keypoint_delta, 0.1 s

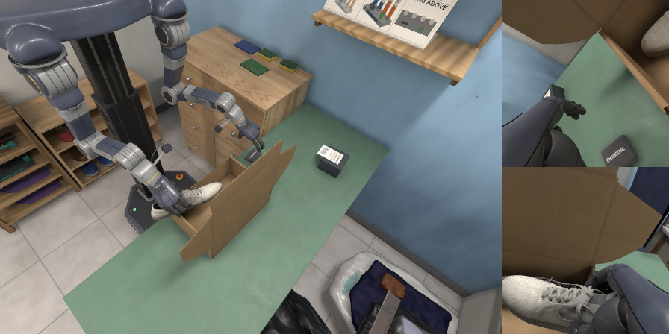R -169 801 447, 35 91 24, 57 0 -82, 33, tips 16 23 124, 21 74 125, 3 68 126, -12 69 121, -27 88 110. L 69 868 799, 15 96 23, -84 0 54, 96, tips 15 12 123, 23 -106 124, 6 -106 125, -10 -40 66, -21 -39 60. Base. Camera 1769, 7 79 60, 100 -8 0

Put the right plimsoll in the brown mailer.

R533502530499499495489499525t500526492i500490498m501488496r500497499l500501500 L500500500t500500500i499500500m500500500r500500500l500500500 B500500500
